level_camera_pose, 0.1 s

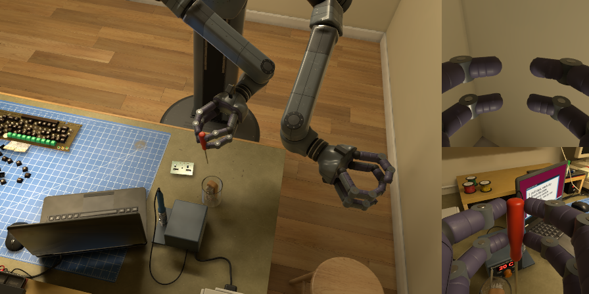R -2 898 726, -57 17 -80, -81 0 58, 16, tips 22 -17 175, 22 18 175, -22 17 175, -22 -18 175. L 440 795 487, 74 -2 -67, 67 0 74, 27, tips 22 23 156, 22 -23 156, -22 -23 156, -22 23 156. Camera 1188, 4 79 61, 100 -5 0
R500725432443517420419500558016t500500500i500500500m500500500r500500500 L610699372574498433567500574027t500500500i500500500m500500500r500500500

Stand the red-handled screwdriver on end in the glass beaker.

R508724428455504411411501546001t500515494i500478491m500479491r500521491 L610699372574498433567500574026
